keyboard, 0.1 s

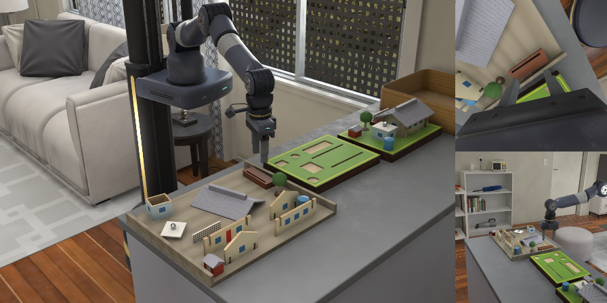R 70 724 1434, 0 100 1, -32 -1 95, 54. Base. Camera 822, -2 44 90, 100 3 0

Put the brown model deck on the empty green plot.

> a2 f2 s1 e4
